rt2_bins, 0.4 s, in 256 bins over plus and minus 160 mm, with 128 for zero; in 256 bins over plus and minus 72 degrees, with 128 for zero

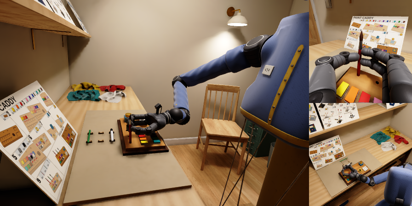R 729 -41 908, 86 50 -4, 50 -86 1, 2, tips 0 -14 159, 15 11 160, -15 10 160. Base. Camera 740 645 1237, -15 -94 -30, -99 13 8

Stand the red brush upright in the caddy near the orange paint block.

0 124 126 124 129 125 128 250 128 125 129 128 130 129 128 131 129 128 128 128
